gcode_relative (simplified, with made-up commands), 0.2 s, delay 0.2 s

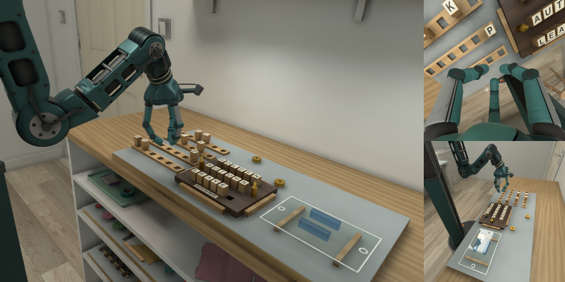R 323 -234 103, -10 -12 -99, -99 12 9, 24, tips 0 -21 153, 18 10 152, -18 10 153. Base. Camera -396 -437 402, 92 11 -37, 14 -99 6

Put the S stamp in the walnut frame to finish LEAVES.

G91 G1 X25.4 Y31.9 Z-5.6 A-0.3 B0.2 C0.4 S24.8
